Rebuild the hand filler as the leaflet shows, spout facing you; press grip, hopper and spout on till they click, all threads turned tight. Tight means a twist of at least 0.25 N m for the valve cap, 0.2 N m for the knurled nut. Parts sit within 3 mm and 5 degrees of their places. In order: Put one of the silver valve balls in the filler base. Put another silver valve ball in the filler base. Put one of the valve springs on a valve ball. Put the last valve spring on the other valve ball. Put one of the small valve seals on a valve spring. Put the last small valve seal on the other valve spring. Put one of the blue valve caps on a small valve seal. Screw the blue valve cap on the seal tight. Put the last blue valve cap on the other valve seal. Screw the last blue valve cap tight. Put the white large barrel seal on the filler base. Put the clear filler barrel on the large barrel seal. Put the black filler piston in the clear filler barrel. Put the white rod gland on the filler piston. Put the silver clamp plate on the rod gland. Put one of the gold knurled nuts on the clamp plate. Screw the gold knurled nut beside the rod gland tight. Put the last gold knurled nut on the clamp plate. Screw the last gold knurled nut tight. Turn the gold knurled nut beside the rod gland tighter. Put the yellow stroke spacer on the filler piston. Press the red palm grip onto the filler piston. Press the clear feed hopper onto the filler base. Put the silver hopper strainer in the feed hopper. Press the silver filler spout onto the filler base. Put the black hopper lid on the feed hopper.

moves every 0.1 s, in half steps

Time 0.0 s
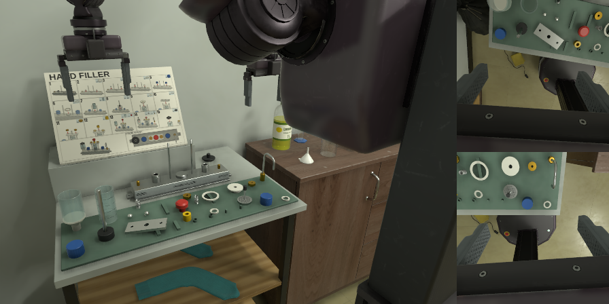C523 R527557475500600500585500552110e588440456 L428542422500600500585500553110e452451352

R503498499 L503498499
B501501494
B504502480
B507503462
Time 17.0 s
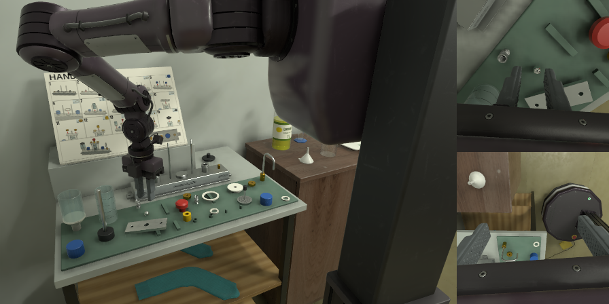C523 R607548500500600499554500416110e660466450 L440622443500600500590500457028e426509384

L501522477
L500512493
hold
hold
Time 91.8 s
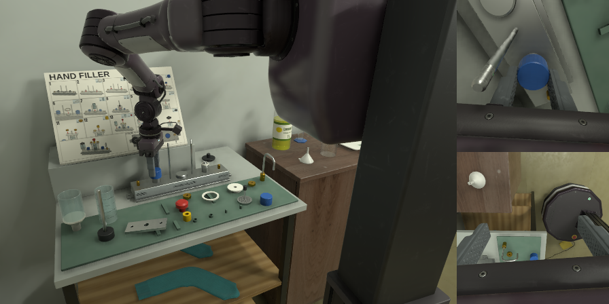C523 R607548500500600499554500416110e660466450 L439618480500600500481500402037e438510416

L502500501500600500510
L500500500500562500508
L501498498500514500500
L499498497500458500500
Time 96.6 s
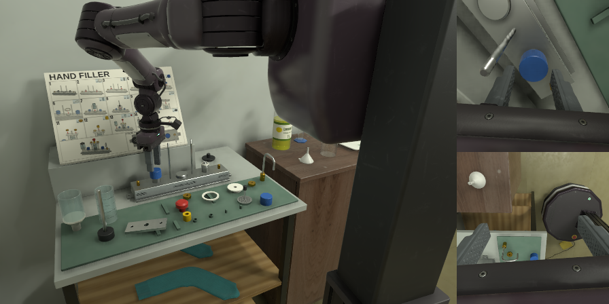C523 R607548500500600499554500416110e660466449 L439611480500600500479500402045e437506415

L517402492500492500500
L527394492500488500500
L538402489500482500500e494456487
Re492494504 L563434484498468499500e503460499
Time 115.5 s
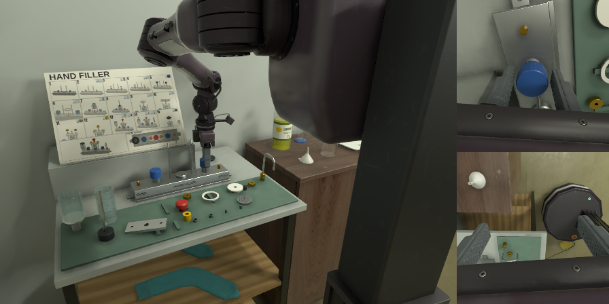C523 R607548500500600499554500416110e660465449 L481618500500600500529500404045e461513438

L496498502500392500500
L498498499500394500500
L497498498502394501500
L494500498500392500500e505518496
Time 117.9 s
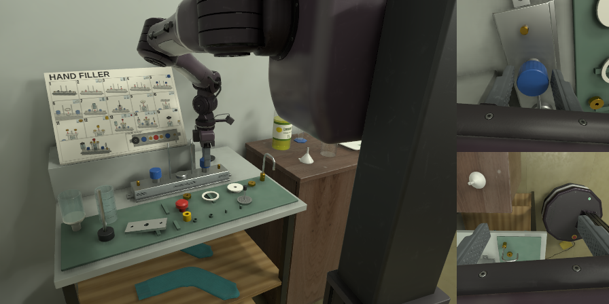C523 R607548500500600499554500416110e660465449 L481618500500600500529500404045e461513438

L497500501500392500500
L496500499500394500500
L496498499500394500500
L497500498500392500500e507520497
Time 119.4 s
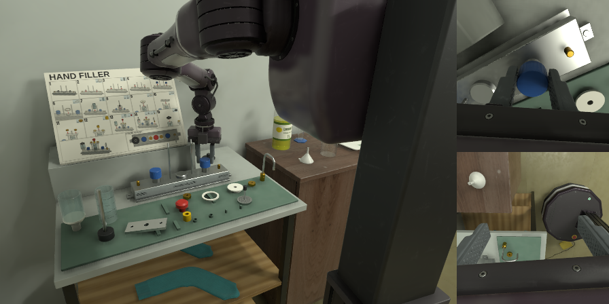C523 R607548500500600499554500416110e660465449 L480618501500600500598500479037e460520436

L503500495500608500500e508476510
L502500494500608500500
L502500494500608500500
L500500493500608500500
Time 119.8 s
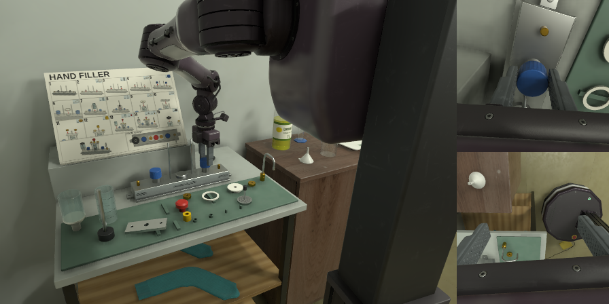C523 R607548500500600499554500416110e660465449 L481618501500600500551500414037e461515437

L500500493500608500500
L500500493500606500500e511472512
L498500492500606500500
L497500493500600500510
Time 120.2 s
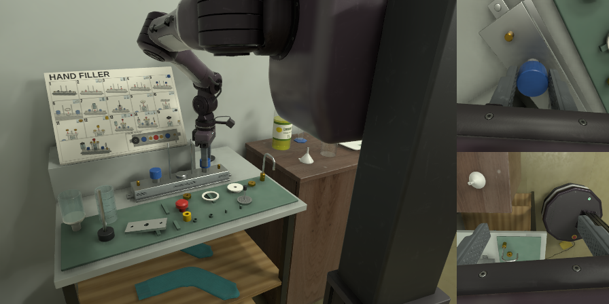C523 R607548500500600499554500416110e660465449 L481618500500600500472500404037e461509439

L499500494500564500508
L498500496500516500500
L498500499500458500500
L500498500500412500500
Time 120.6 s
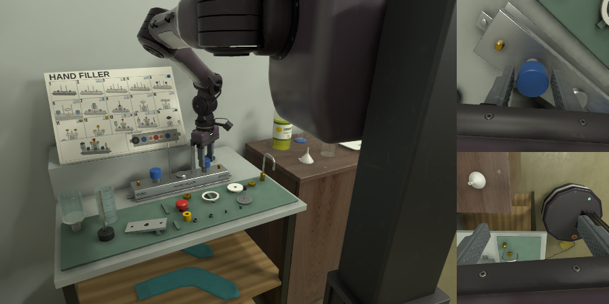C523 R607548500500600499554500416110e660465449 L481619499500600500459500409045e461509439

L500498500500394500500
L499498502500390500500e506526499
L499498502500392500500
L499498502500394500500
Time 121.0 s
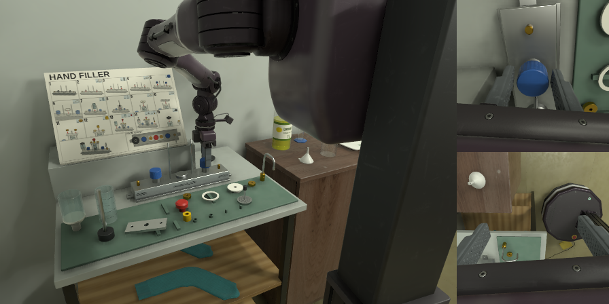C523 R607548500500600499554500416110e660465449 L481618501500600500538500408045e461514438

L496500499500392500500
L496498499500392500500
L494498498500394500500
L495498497500400500488e507516500
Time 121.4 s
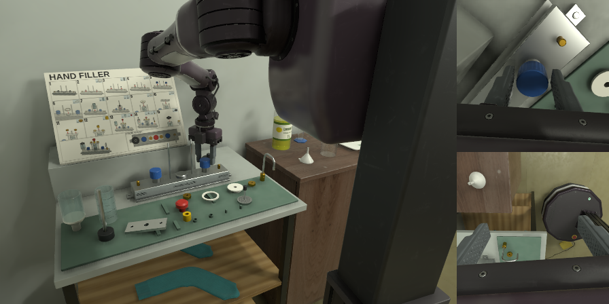C523 R607548500500600499554500416110e660465449 L480618501500600500594500465045e460520436

L498500496500438500500
L499498497500486500500
L502498497501542498500
L502498497501588498500
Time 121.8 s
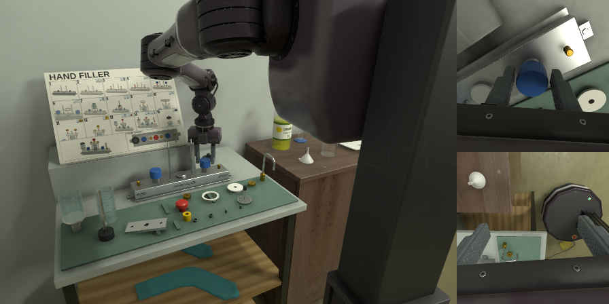C523 R607548500500600499554500416110e660465449 L480619501500600500598500478038e460520436

L503498495500606500500
L503498495500608500500
L502498494500608500494e508474510
L502498494500608500500
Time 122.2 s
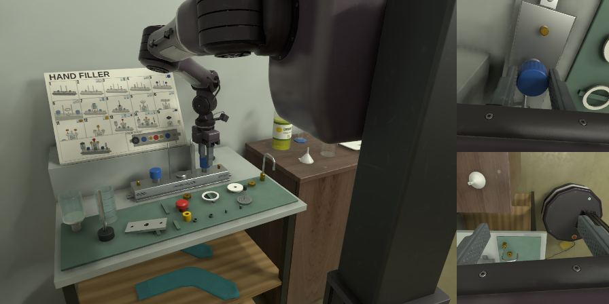C523 R607548500500600499554500416110e660465449 L481619500500600500551500414037e461516437

L502498494500608500500
L500498493500606500500
L500498493500606500500e511474512
L500498493500600500510
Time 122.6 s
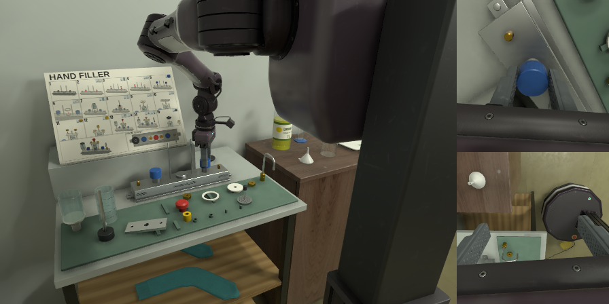C523 R607548500500600499554500416110e660465449 L481619500500600500472500404037e461510439

L499498494500562500508
L501498496500514500500
L501498498500458500500
L500498500500414500500
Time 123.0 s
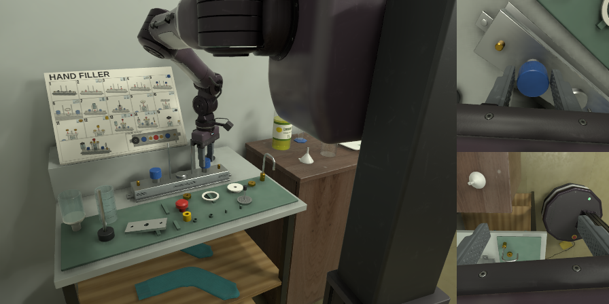C523 R607548500500600499554500416110e660465449 L481619500500600500459500409045e462509439

L497500501500394500500
L497500501500392500500e506526499
L497500501500392500500
L499498502500392500500
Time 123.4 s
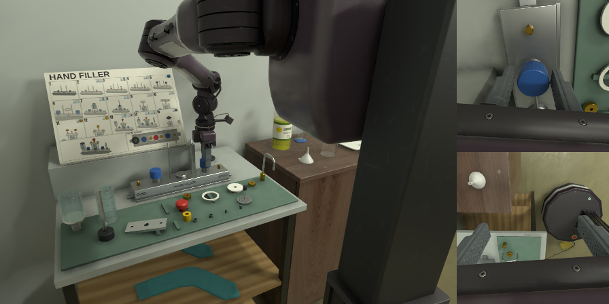C523 R607548500500600499554500416110e660465449 L481619501500600500538500408045e461515438

L497498498500392500500
L496498499500392500500
L494500498500392500500
L495500497500402500488e505516496
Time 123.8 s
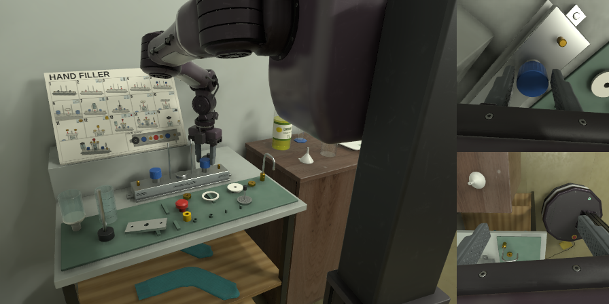C523 R607548500500600499554500416110e660465449 L481619501500600500594500466045e461521436

L495498497502438501500
L499498497500478500500
hold
L499498497
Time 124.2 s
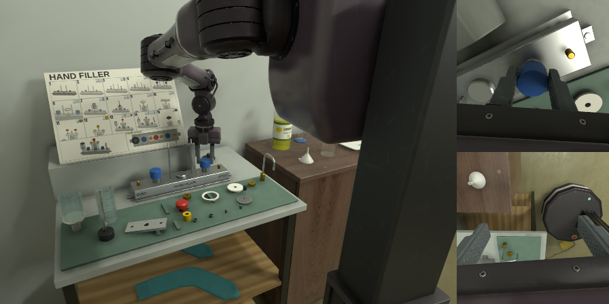C523 R607548500500600499554500416110e660465449 L480619501500600500600500493037e461521436

hold
L499498497500500500494
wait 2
L501498496501546498500
L502498497501592498500
L503498495500608500500
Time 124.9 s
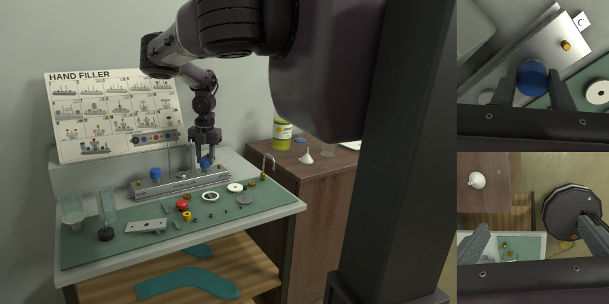C523 R607548500500600499554500416110e660465449 L480619501500600500591500459037e460520436

L503498495500608500500e510476514
L502498494500608500500
L502498494500608500500
L500498493500606500500
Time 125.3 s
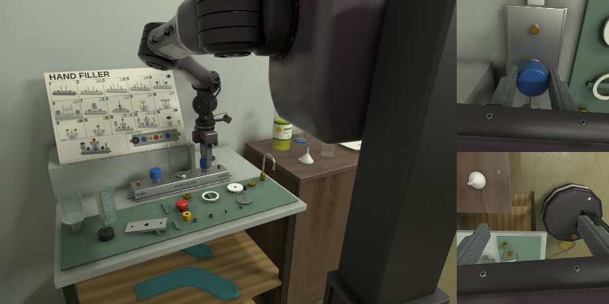C523 R607548500500600499554500416110e660465449 L481619500500600500532500405037e461514437

L500498493500606500500e511474512
L500498493500608500500
L497500493500602500510
L499498494500562500508
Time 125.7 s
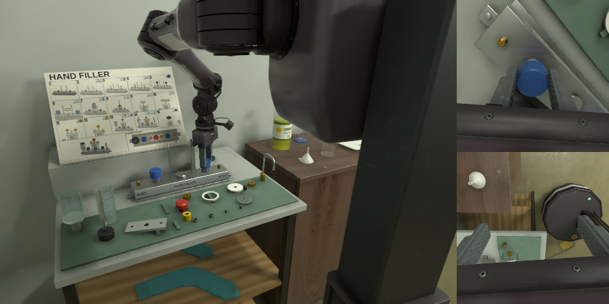C523 R607548500500600499554500416110e660465449 L481619499500600500454500411037e462509439

L499498497500514500500
L501498498500458500500
L500498500500412500500
L497500501500394500500e502528497
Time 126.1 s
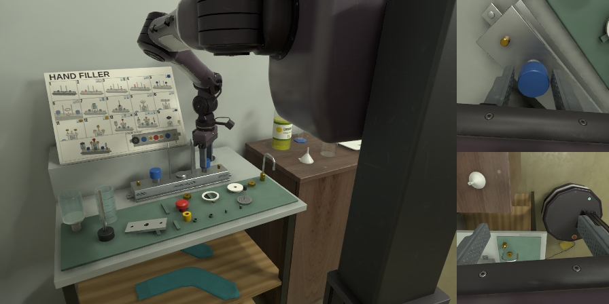C523 R607548500500600499554500416110e660465449 L481619500500600500477500403045e461511438

L497500501500392500500
L498498499500392500500
L497498501500392500500
L497500501500392500500
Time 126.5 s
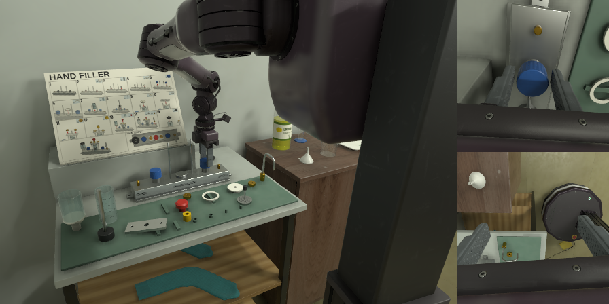C523 R607548500500600499554500416110e660465449 L481619501500600500556500417045e460517437

L496500499500392500500e509520501
L494498498500394500500
L497498498500400500488
L496500495500438500500
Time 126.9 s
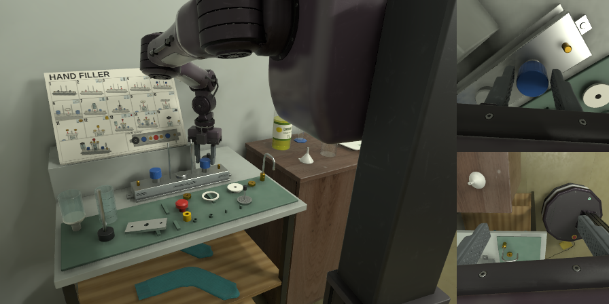C523 R607548500500600499554500416110e660465449 L480619501500600500599500483045e460521436

L498498496500486500500
L502498497500542500500
L504498498500588500500
L503498495500606500500
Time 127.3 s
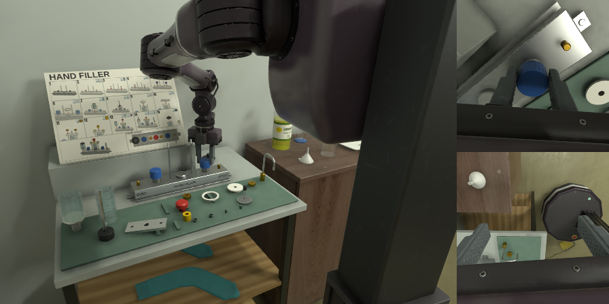C523 R607548500500600499554500416110e660465449 L480619501500600500591500459037e461520436

L503498495500608500500e508474513
L502498494500608500494
L502498494500608500500
L500498493500608500500
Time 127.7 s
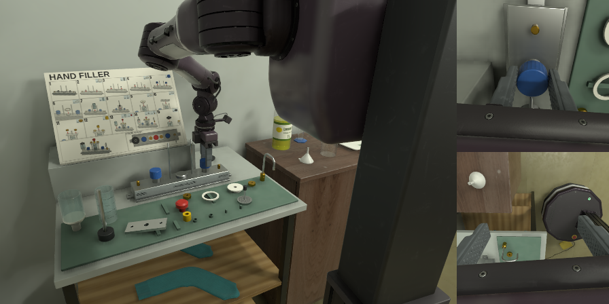C523 R607548500500600499554500416110e660465449 L481619500500600500532500405037e461515437

L500498493500608500500
L500498493500606500500e513470513
L498498492500598500510
L499498494500562500508
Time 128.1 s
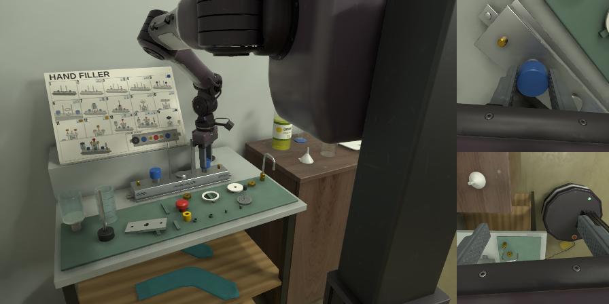C523 R607548500500600499554500416110e660465449 L481619499500600500455500411037e462508439

L499498497500516500500
L499498497500458500500
L498500499500412500500
L497500501500394500500
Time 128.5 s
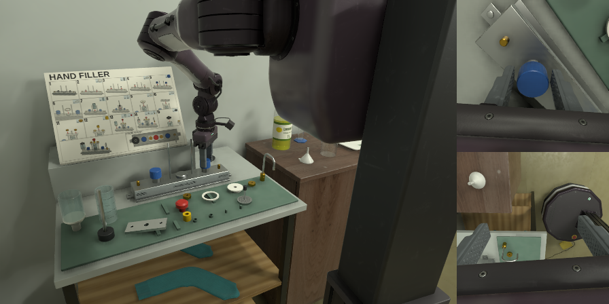C523 R607548500500600499554500416110e660465449 L481619500500600500477500403045e461511438

L497498501500392500500
L499498502500392500500
L499500502500392500500e508524498
L497500501500392500500
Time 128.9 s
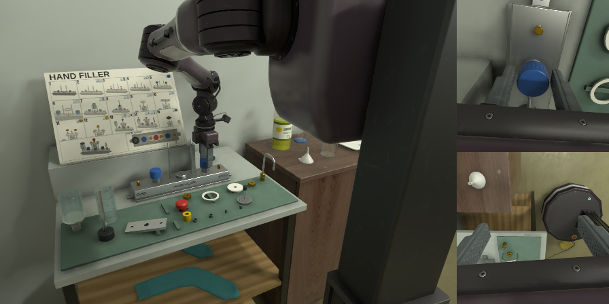C523 R607548500500600499554500416110e660465449 L481619501500600500557500418045e461517437

L496498499500394500500
L495498497500394500500
L495498497500400500500
L495498497500438500500
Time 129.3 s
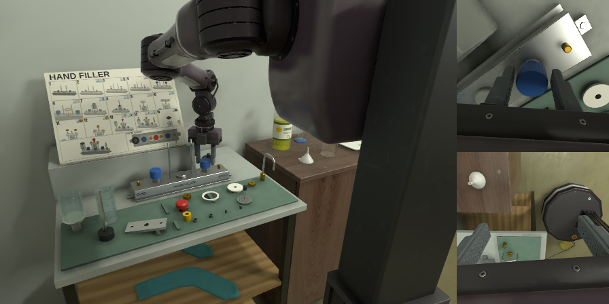C523 R607548500500600499554500416110e660465449 L480619501500600500599500483045e461522435

hold
hold
L499498497501500498482
hold
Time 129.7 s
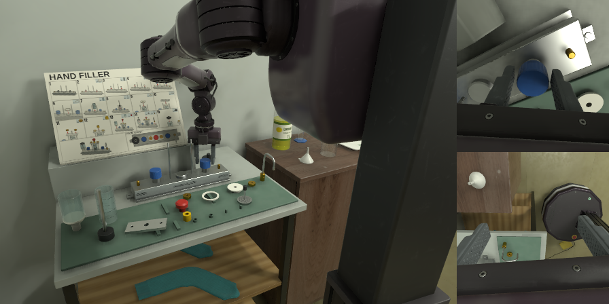C523 R607548500500600499554500416110e660465449 L480619501500600500600500492045e460522435

hold
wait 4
L499500497
hold
hold
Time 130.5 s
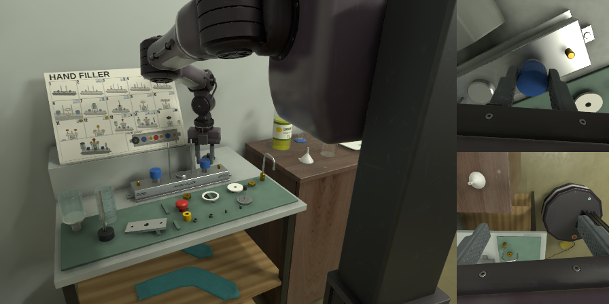C523 R607548500500600499554500416110e660465449 L480619501501600500600499492037e460522435

L499500497502542501500e507484512
L502500497502582501500
L502500497502596501500
L503500495502598501500
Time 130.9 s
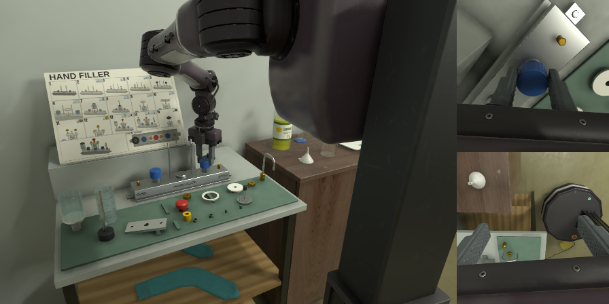C523 R607548500500600499554500416110e660465449 L481619501501600500584499446037e461519436

L502500494502598501500
L502500494502590501500
L501500496502554501500
L499500497502518501500
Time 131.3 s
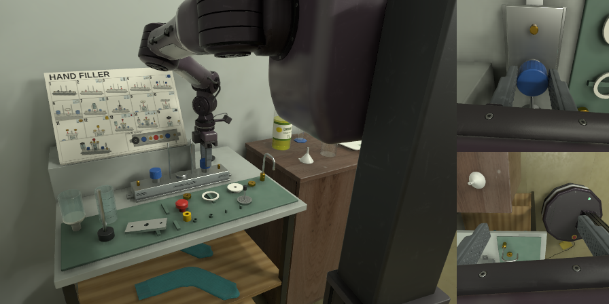C523 R607548500500600499554500416110e660465449 L481619500500600500538500408037e461515437

hold
L499500497
L499500497500506500500
L501500496500530500500
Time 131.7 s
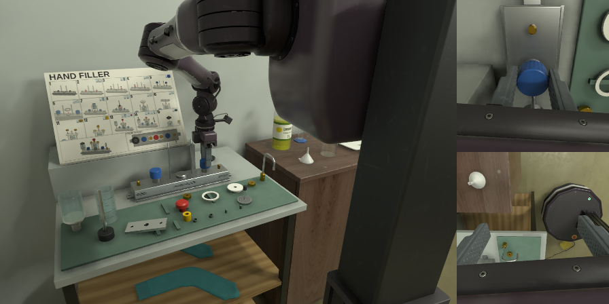C523 R607548500500600499554500416110e660465449 L481619500500600500535500406037e461515437

L501500496502550501500
L501500496500536500500
hold
hold
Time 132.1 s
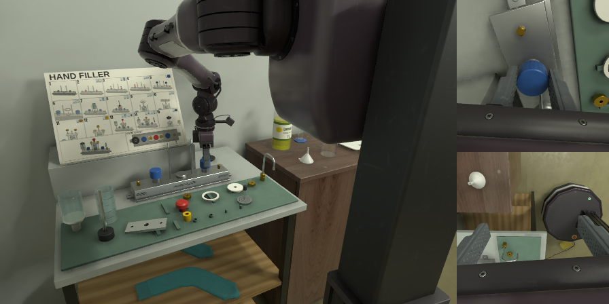C523 R607548500500600499554500416110e660465449 L481619500500600500512500401037e461514438

L501500496500530500500
L499500494500554500500e508484506
L501500496500540500500
L501500496500518500500
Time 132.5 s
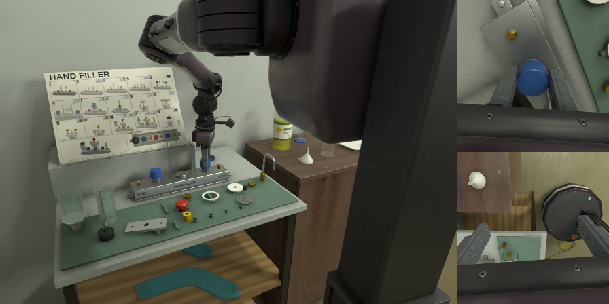C523 R607548500500600499554500416110e660465449 L481619500500600500488499401037e462511439

hold
hold
L498500496501524498500
L498500496501548498500
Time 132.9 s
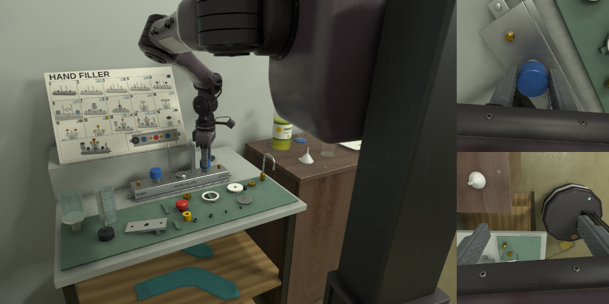C523 R607548500500600499554500416110e660465449 L481619500500600500480500402038e461511439

L496500495500558500500
L499498494500554500510
L499498494500534500508
hold
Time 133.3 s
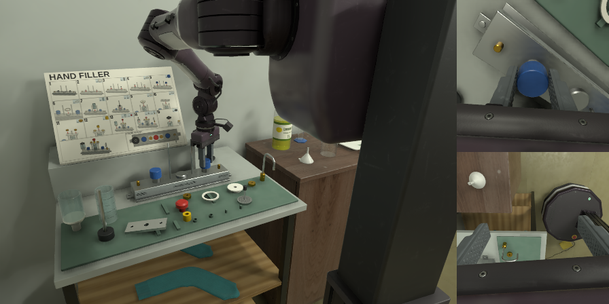C523 R607548500500600499554500416110e660465449 L481619499500600500448500415040e462509439

L499498497
hold
hold
hold
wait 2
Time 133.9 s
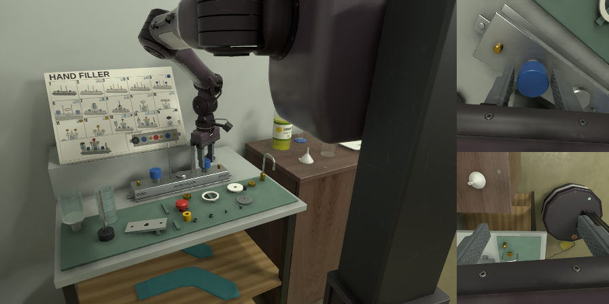C523 R607548500500600499554500416110e660465449 L481619499500600500447500415045e462508439

L498480496500500500527
L498460492
L502450468500492500500
L507456438500482500500e454468472
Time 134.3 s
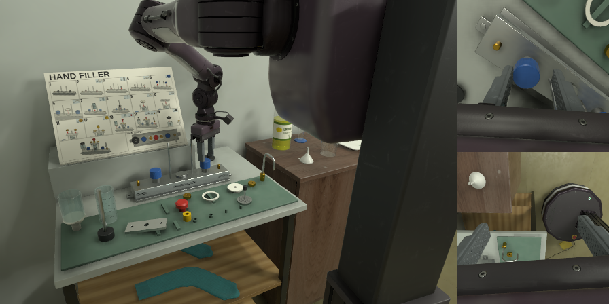C523 R607548500500600499554500416110e660465449 L482611495500600500450500413055e458504437

L511484418500476500500e452486464
L511514407500472500500e454508460
L513538408500472500500e462522463
L512550417500476500500e472532470
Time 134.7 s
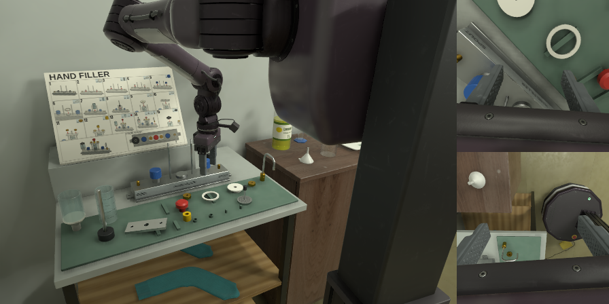C523 R607548500500600499554500416110e660466449 L485615476499600500469500405072e447504428

L511552426498480499500e483530479
L509546439499482497500
L505538460500488500500
L502528479
